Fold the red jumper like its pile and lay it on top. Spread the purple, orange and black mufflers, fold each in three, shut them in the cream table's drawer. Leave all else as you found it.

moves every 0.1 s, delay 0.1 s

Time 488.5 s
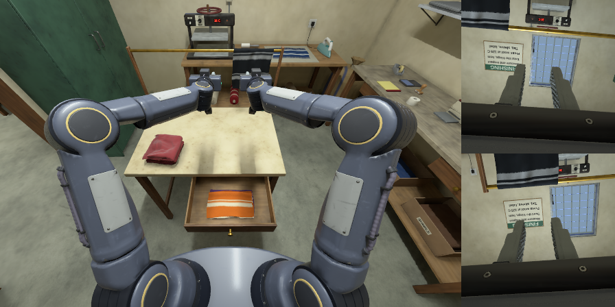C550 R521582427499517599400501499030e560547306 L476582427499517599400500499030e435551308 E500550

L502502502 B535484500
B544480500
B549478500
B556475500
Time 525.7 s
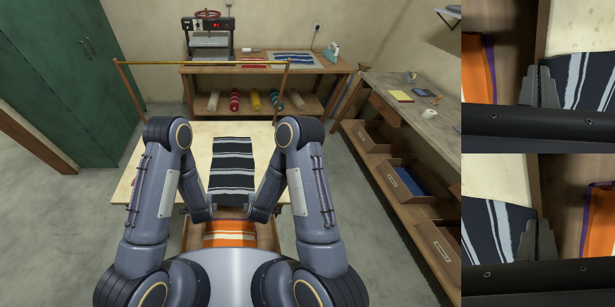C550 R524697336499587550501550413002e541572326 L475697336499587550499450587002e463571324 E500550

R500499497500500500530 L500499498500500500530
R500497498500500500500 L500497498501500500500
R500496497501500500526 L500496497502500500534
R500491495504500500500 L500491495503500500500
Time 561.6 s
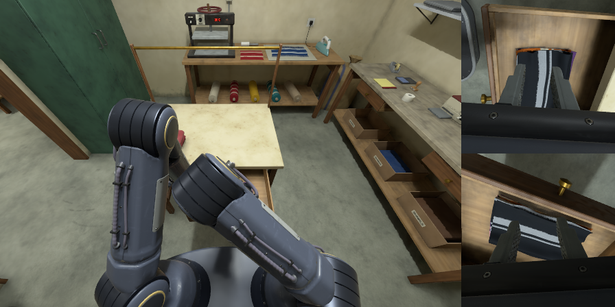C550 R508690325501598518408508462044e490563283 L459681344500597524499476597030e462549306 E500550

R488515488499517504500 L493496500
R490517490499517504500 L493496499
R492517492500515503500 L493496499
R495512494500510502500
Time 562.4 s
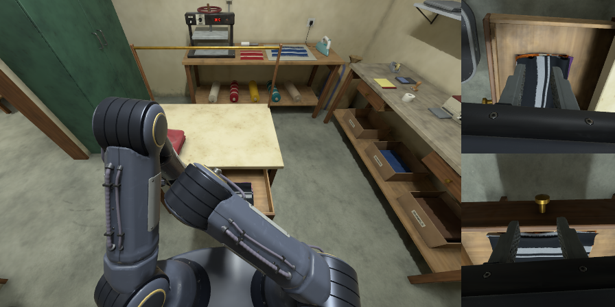C550 R502699320500599516400502492044e486569285 L455679344500597524499476597030e458548305 E500550

Le495500501
Le495500501
Le495501501
Le496501501
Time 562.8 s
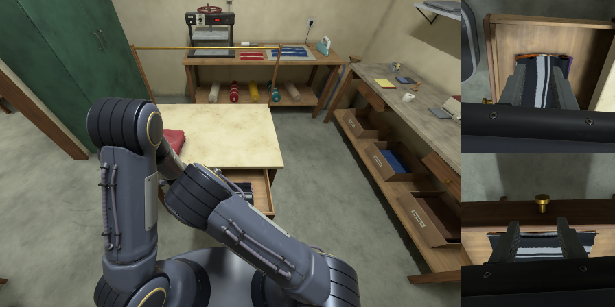C550 R502700320500599516400502492044e486569285 L455679344500597524499476597030e456548305 E500550

R500500499 Le496500501
R498508499500503501500 L498498499
R496519499500507502500 L494497499
R496528499 L493496499
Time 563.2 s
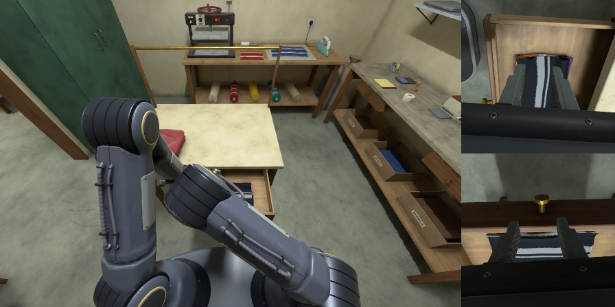C550 R502701320500599516400501494044e485571285 L455679344500597524499476597030e455548305 E500550

R497534500 L492496499e490498497
R499535502500500500500e486539505 L492496499e490499498
R500535503e490537507 L493496499e491499498
R500527503 L495497499e494499499
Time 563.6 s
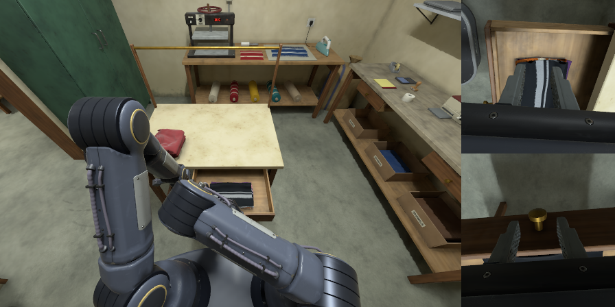C550 R500716320500599516400501498044e478589287 L451677344500597524499476597030e450546304 E500550

R500519502 L497499499e496500500
R501508501 L499499499e498500500
R501503500 L500499499e499500500
hold
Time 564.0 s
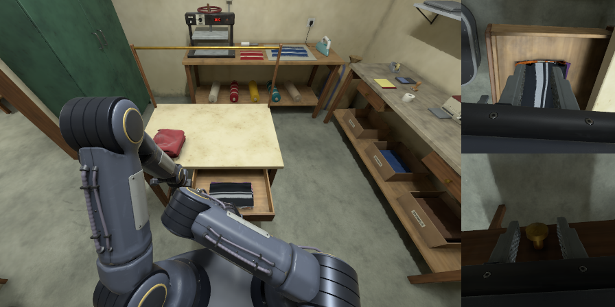C550 R500723321500599516400500498044e476595287 L450677344500597524499476597030e449546304 E500550

hold
R501499499
hold
R501498500
R501498500 L502498499
hold
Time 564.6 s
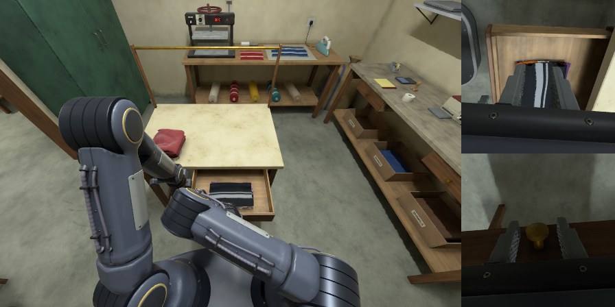C550 R500723322500599516400500498044e476595287 L449677344500597524499476597030e449546304 E500550

hold
hold
R501499499500500500488 L495498499500500501503
R501499499500500500478 L488496498500500501507
L480493497500500500500
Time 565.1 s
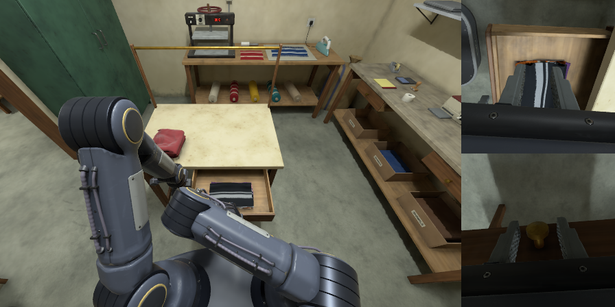C550 R500723322500599516400500498044e476595287 L448676344499597524499476597030e447545303 E500550

R501500499500500500471 L476492496500500500512
L474491496
L474492496500500500505
L473492496
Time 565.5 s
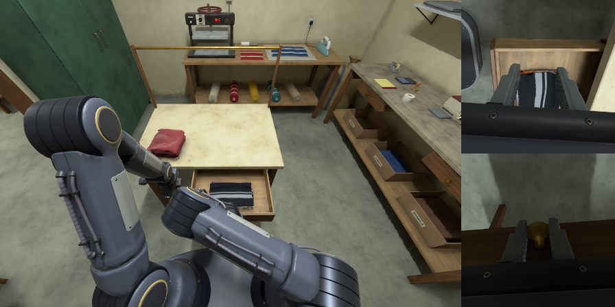C550 R500723321500599515400500498023e476595287 L438673343500597524499476597047e437543298 E500550

R500499500 L473491497500500500505
R500499505501500500500 L474491497
R501499512503500500500 L474491496500500500505
R501499521504500500500 L473492496
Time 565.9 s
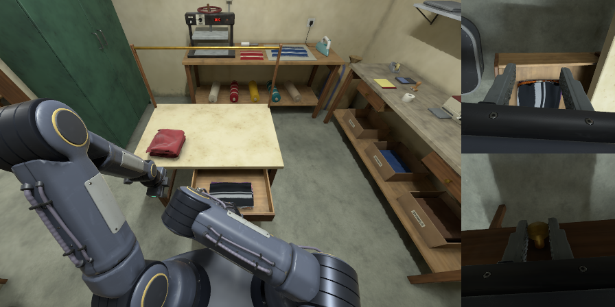C550 R500723323500599516400500498023e477595288 L426670342500597524499476597057e427542292 E500550

R501499526505500500500 L474492497
R501499528505500500500 L481493498
R501499527505501500500 L487495498
R501499527506501500500 L494497499
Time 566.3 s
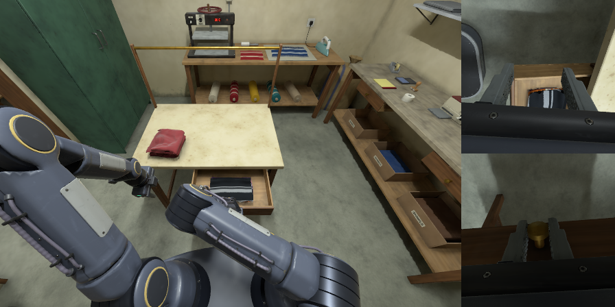C550 R501723332500598521400500498023e478597291 L417667341500597524499476597057e422542288 E500550

R501499527506500500500 L498499499500500501503
R501499528507500500500 L501499499
R501499528508500500500 L502499499500500500500
R501499528509500500500
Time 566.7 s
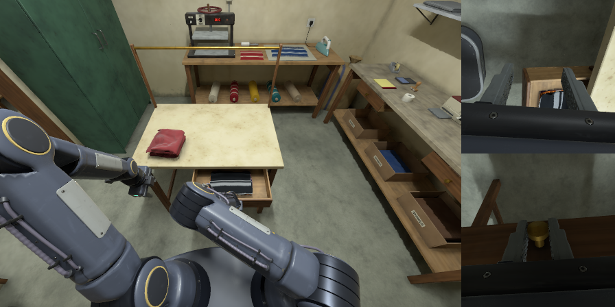C550 R500723344500595530400500499023e478601292 L415667340500597524499476597057e421542287 E500550

R501498528509500500500
R501498527509500500500
R501498527509500500500
R501498527509500500500
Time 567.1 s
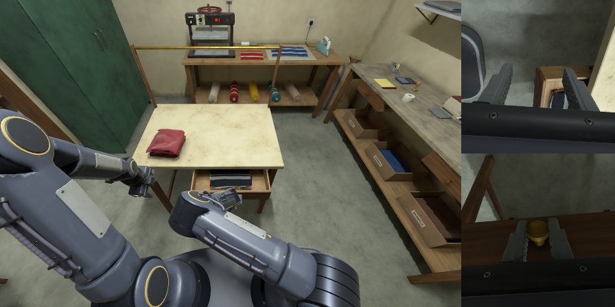C550 R500723356499591541400500499023e476609289 L415667340500597524499476597060e421542287 E500550

R501498528509500500500
R501498528509500500500
R501498527509500500500
R501498526509500500500
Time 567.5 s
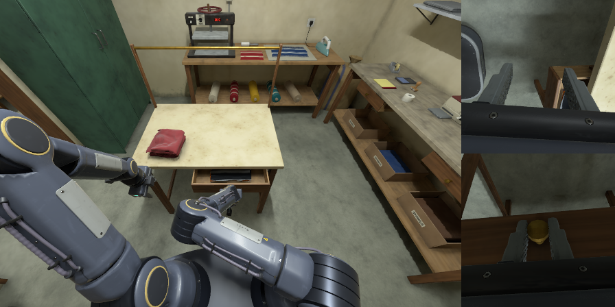C550 R500723368499585552400500499023e475618288 L415667340500597524499476597060e421542287 E500550

R501498526509500500500
R501498527510500500500e503522500
R501498526509500500500e505516505
R501498526508500500500e507510510
